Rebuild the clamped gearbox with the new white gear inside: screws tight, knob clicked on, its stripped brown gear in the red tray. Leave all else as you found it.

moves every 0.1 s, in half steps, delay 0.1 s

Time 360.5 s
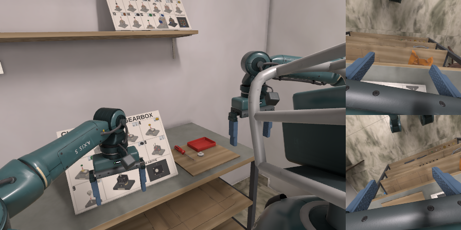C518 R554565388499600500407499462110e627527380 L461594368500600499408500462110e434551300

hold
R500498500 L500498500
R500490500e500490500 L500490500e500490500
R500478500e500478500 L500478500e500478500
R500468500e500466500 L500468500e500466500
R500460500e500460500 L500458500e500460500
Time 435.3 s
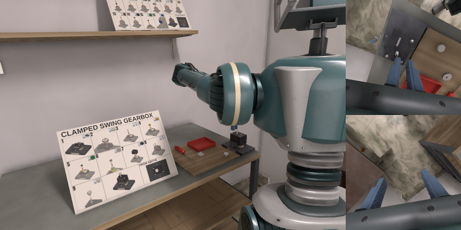C518 R656590479500600500400500504070e713513435 L575605502500600500413500451013e510527470

L495502510502620502500
L497504508500620502500
L496512506500618502500
L496520506500614502500
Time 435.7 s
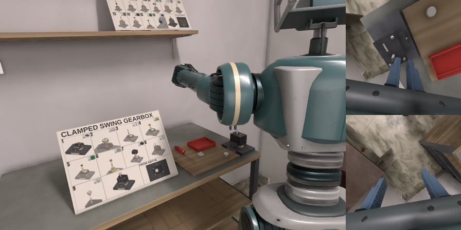C518 R656590479500600500400500504070e713513435 L574606504500600500406500534013e510528470

L496524502500594500500
L498518500500568500500
L500510500500536500500
hold
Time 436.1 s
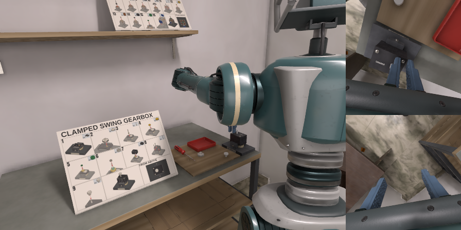C518 R656590479500600500400500504070e713513435 L574610504500600500435500576013e510531471

L502500500500502500500
L500500500
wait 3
L500502500500512500500
L500504498500522500500
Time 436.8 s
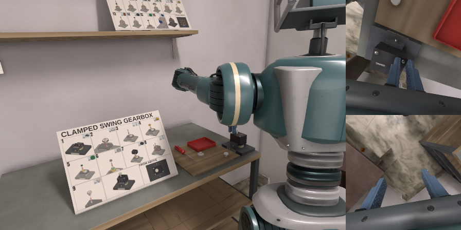C518 R656590479500600500400500504070e713513435 L574610504500600500436500577013e510531471

L500506498500516500500
L500508500
hold
hold
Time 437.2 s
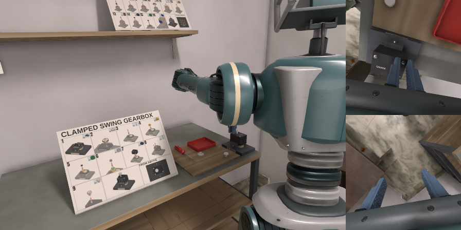C518 R656590479500600500400500504070e713513435 L574611504500600500444500583013e510532471

hold
L500500500500492500494
L500500500500454500500e504494502
L500500500500412500500
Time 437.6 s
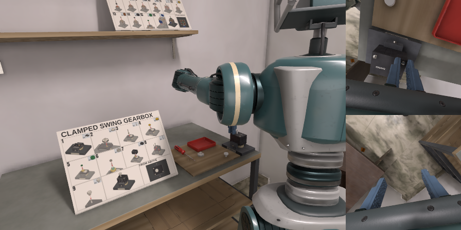C518 R656590479500600500400500504070e713513435 L574611504500600500442500582010e510532471

L500500500500388500500
Re500500498 L500502500500384498500e502496500
L500502500500382498497
L500500500500384498500
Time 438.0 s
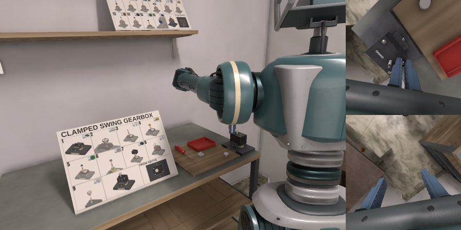C518 R656590479500600500400500504070e713512435 L574611504500600500403500523007e511531471

L500500500500384498500
L500500500500382498500
L500500500500382498500e504496502
L500500500500382498507
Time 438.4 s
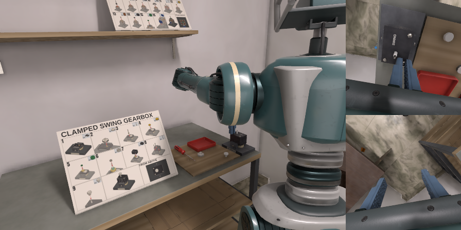C518 R656589478500600500400500504070e713512435 L574611504500600500425500433006e511531471

L502500500500384498500
L502500500500384498500e506492502
L502500500500384500500
L502500500500384500500
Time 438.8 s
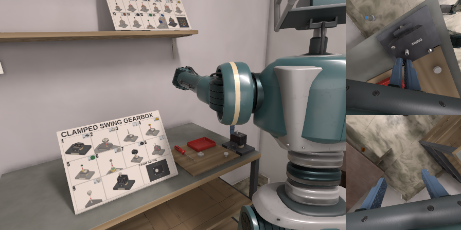C518 R656590478500600500400500504070e713513435 L574611504500600500501500400006e512529471

L500500500500384498500
L500500500502382498500
L500502500500384498500
L500502502500384498500
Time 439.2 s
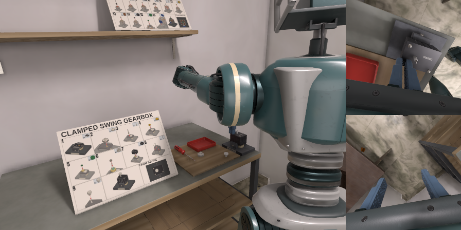C518 R656589478500600500400500504070e713513434 L574611504500600501576500435007e512529471

L500502502500384498500e506490502
L500502502500382500500
L500502502500382500500
L500500502500384498500
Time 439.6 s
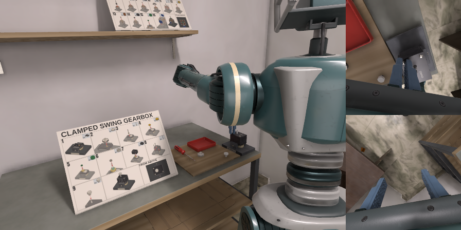C518 R656589478500600500400500504070e713512435 L574611504500600500600500502007e512527471

L500500502500384498500
L500500502500384500500
L500502502500384500500
L500502500500382498500e504486500
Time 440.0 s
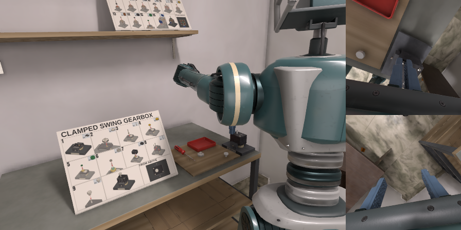C518 R656590478500600500400500504070e713513435 L574611504500600500565500576007e513527471

L500502500500384498500
L500502500500392500500
L500502500500432500500
L500502500500480500510
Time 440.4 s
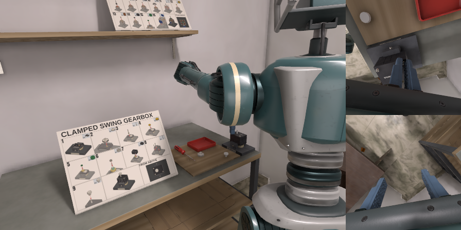C518 R656590478500600500400500504070e713513435 L574611504500600500481500598007e514524471

L500502500500542500507
L500500500500590502500
L498500500500614502500
L498500500500616500500
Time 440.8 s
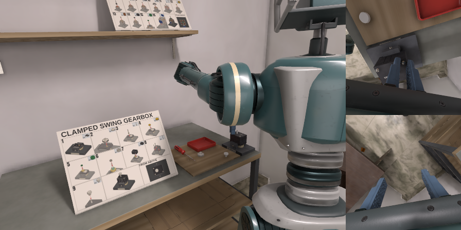C518 R656590479500600500400500504070e713513435 L574611504500600500508500600013e513525471

L500500500500616500500
L500502500500618502500
L500500500500616502500e500500500
L500500500500616502500
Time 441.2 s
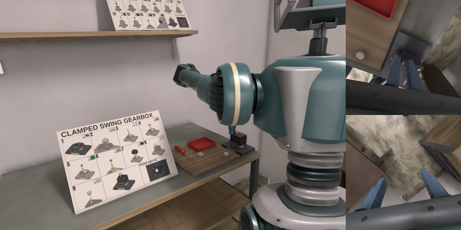C518 R656589478500600500400500504070e713512435 L574611504500600500586500551013e512527471

L500500502500616502500
L500500500500618502500
L500500500500616500500
L500500500500618500500
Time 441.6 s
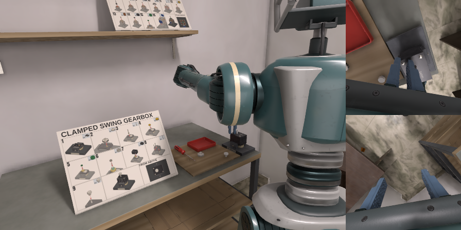C518 R656590479500600500400500504070e713512435 L574611504500600500598500480014e512528471

L500500500500616500500e500498500
L500500500500616502500
L500500500500618502500
L500502500500616500500
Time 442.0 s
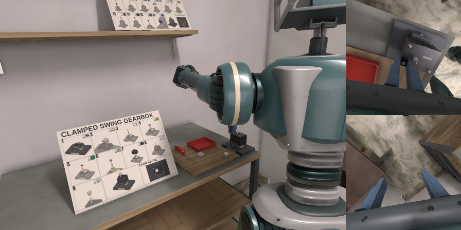C518 R656589479500600500400500504070e713512435 L574611504500600500550500413014e512529471

L500500500500616500500
L500500500500616502500
L500500500500616502500
L500502500500614502500
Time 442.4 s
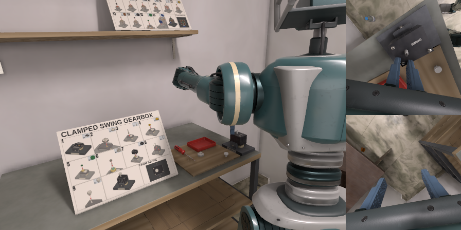C518 R656590479500600500400500504070e713512435 L574611504500600500457500410014e511531471

L500502500500616500500e500500500
L498500500500616502500
L498500500500618502500
L500500500500616500500
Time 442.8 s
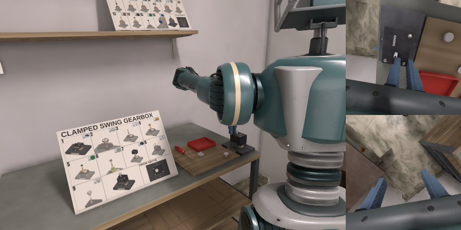C518 R656590478500600500400500504070e713512435 L574611504500600501404500472014e511531471

L500500500500616500500
L500500500500618502500
L500500500500616502500e504498502
L500502500500608502500
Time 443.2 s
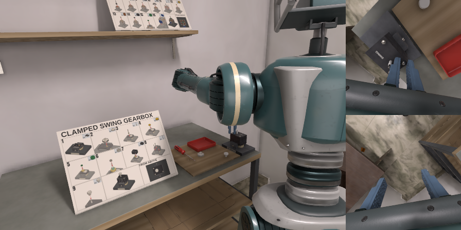C518 R656589479500600500400500504070e713512435 L574611504500600501411500545014e510532471

L500502500500570502500
L500500500500526500500
L498502500500504500500
hold
